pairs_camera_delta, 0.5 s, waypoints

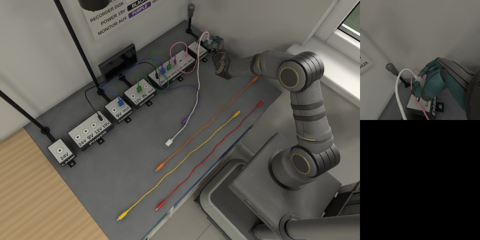R 119 -354 1005, -69 -50 53, 72 -56 41, 6, tips 15 26 91, 15 50 92, 6 38 53. Base. Camera 1655, 5 -44 -90

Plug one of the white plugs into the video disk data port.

position x=-16 y=-8 z=+46 rotation rx=+0.7 ry=-0.6 rz=+3.4 grip=-6 thumb thumb_x=+3 thumb_y=+24 thumb_z=-15 index index_x=+5 index_y=-21 index_z=-16 middle middle_x=+0 middle_y=+0 middle_z=+0
